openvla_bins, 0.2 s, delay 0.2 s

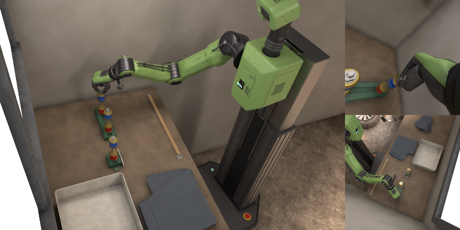R -330 -111 1606, -16 52 84, -97 -23 -4, 3, tips 16 34 124, 15 60 125, 7 45 63, -11 43 56. Base. Camera 2109, 11 -68 -73

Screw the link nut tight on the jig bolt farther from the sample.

128 128 128 125 131 130 0 128 128 128 128 128 128 128 128 128 128 128 128 128 128 128
